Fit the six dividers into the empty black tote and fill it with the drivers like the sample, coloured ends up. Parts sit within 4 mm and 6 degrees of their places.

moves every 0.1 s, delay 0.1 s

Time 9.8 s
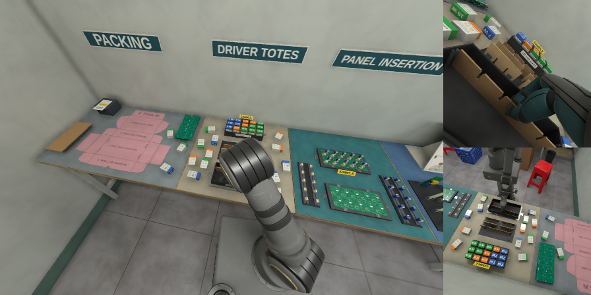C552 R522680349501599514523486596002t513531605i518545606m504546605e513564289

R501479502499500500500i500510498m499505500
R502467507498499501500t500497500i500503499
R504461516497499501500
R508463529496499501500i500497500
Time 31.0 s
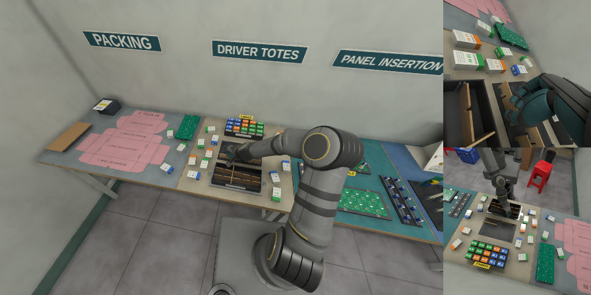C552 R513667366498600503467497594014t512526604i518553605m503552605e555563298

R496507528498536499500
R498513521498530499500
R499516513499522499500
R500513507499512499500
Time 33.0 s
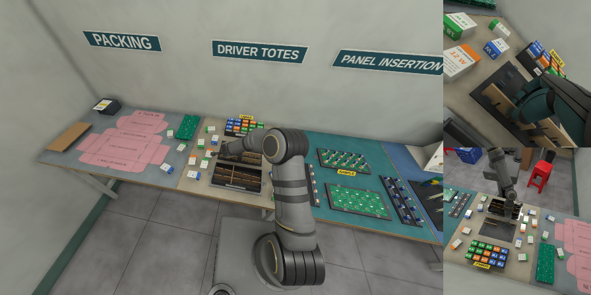C552 R511679378500600500520500598002t513531604i518547605m503546605e540574309

Rt501504499i500497499m500499499
Rt502515494i499492496m500496497
Rt503525488i499486493m501493496
Rt504527486i499484491m501491495
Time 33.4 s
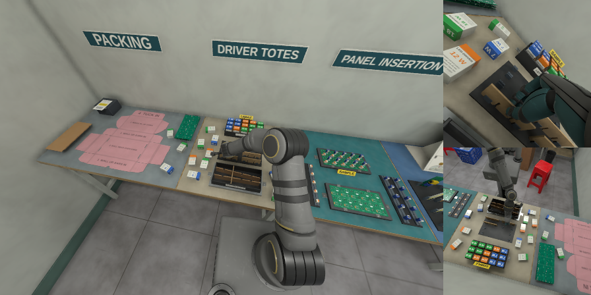C552 R511679378500600500520500598000t513533604i518544605m503545605e540574309

R500498499i500483491m501490495
R500489500t504525487
R501478499
R502467499500499500500
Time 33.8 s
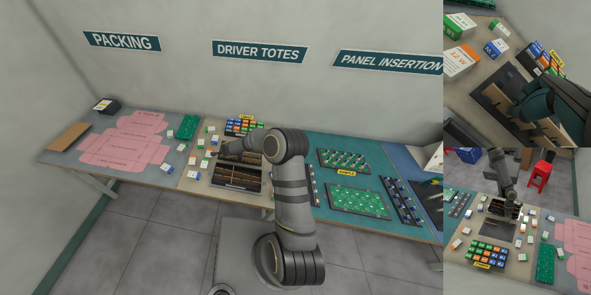C552 R511678377500600500520500598000t513534604i517544604m505544605e540573308

R504463496500495501500
R511470488501484500500
R518480478501473500500e522474474
R524491470501465500500
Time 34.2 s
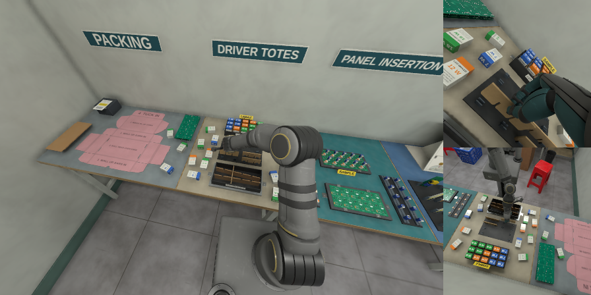C552 R512667376500600501514499599000t513534604i517544604m505544605e543565302

R525497467501462501500
R526501466500460501500
R526502466500460501500
R527501467501460501500
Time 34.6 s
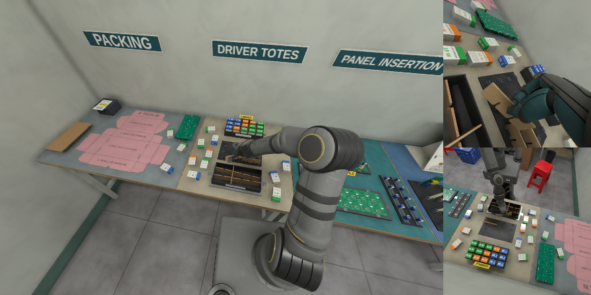C552 R520665366499600502470498595000t513534604i517544604m505544605e556560294

R526500468501461501500
R526499469501461502500
R525500468501461502500e534511481
R526501469501461502500e527511485
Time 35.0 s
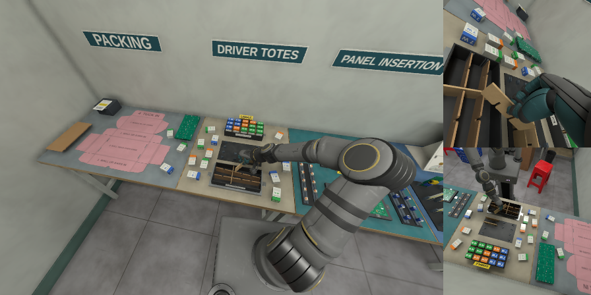C552 R529665354498600503430497571000t513534604i517544604m505544605e575563287

R525502471501462502500
R520504476500468501500
R515505483500475501500i499484492m499490494
R509505491499486501500
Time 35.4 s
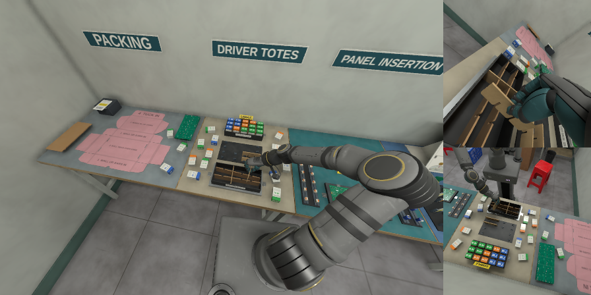C552 R537665343495600502406494533000t513534604i517544604m505544605e584567282

R504503496499493501500
hold
hold
hold
